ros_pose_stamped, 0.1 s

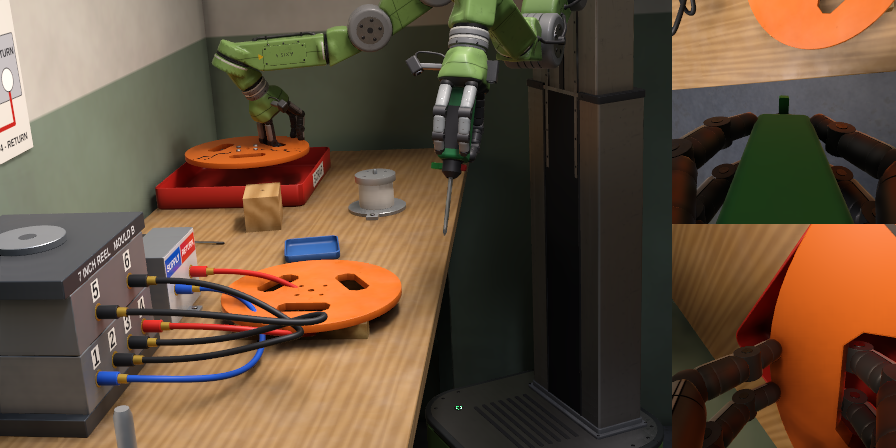R 405 -406 90, -54 -16 -83, 80 20 -56, 23, tips 18 -8 143, 18 30 145, -18 32 144, -18 -11 145. L 443 522 251, 31 29 -91, -56 -71 -42, 35, tips 19 25 146, 18 -26 146, -18 -25 146, -18 24 146. Base. Camera 1109 1875 617, -31 -90 -30, -93 35 -7
right_pose: {position: {x: 0.4052, y: -0.4058, z: 0.0898}, orientation: {x: -0.587, y: -0.755, z: 0.239, w: 0.171}}
right_gripper: {position: 0.0227}
right_thumb: {thumb_x: 0.0185, thumb_y: -0.0084, thumb_z: 0.1430}
right_index: {index_x: 0.0184, index_y: 0.0303, index_z: 0.1445}
right_middle: {middle_x: -0.0184, middle_y: 0.0319, middle_z: 0.1445}
right_ring: {ring_x: -0.0184, ring_y: -0.0106, ring_z: 0.1446}
left_pose: {position: {x: 0.4434, y: 0.5222, z: 0.2514}, orientation: {x: -0.920, y: 0.326, z: -0.103, w: 0.192}}
left_gripper: {position: 0.0347}
left_thumb: {thumb_x: 0.0186, thumb_y: 0.0247, thumb_z: 0.1460}
left_index: {index_x: 0.0184, index_y: -0.0260, index_z: 0.1459}
left_middle: {middle_x: -0.0184, middle_y: -0.0251, middle_z: 0.1458}
left_ring: {ring_x: -0.0184, ring_y: 0.0238, ring_z: 0.1458}
base: {forward: 0.0000, left: 0.0000, turn_left: 0.000}

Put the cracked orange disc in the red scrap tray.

right_pose: {position: {x: 0.4069, y: -0.4058, z: 0.0926}, orientation: {x: -0.591, y: -0.759, z: 0.221, w: 0.157}}
right_gripper: {position: 0.0080}
right_thumb: {thumb_x: 0.0177, thumb_y: 0.0165, thumb_z: 0.1270}
right_index: {index_x: 0.0184, index_y: -0.0126, index_z: 0.1259}
right_middle: {middle_x: -0.0184, middle_y: -0.0131, middle_z: 0.1255}
right_ring: {ring_x: -0.0184, ring_y: 0.0321, ring_z: 0.1106}
left_pose: {position: {x: 0.4428, y: 0.5226, z: 0.2523}, orientation: {x: -0.920, y: 0.325, z: -0.103, w: 0.191}}
left_gripper: {position: 0.0201}
left_thumb: {thumb_x: 0.0179, thumb_y: -0.0111, thumb_z: 0.1281}
left_index: {index_x: 0.0184, index_y: 0.0227, index_z: 0.1171}
left_middle: {middle_x: -0.0184, middle_y: 0.0232, middle_z: 0.1172}
left_ring: {ring_x: -0.0184, ring_y: -0.0227, ring_z: 0.1180}
base: {forward: 0.0000, left: 0.0003, turn_left: 0.000}
